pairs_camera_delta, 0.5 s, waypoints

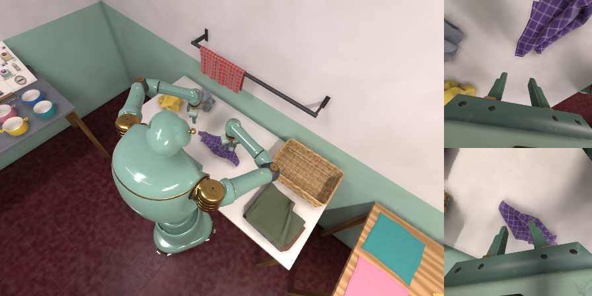R 45 -1 1280, -6 51 86, -98 12 -14, 43. L -175 -190 1418, -7 52 85, -12 84 -52, 45. Base. Camera 1288, 6 -51 -86

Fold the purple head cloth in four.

R: position x=+0 y=+0 z=+0 | L: position x=+22 y=+13 z=+12 rotation rx=-2.0 ry=+16.9 rz=+28.2 | base forward=+0 left=+0 turn_left=+0.0
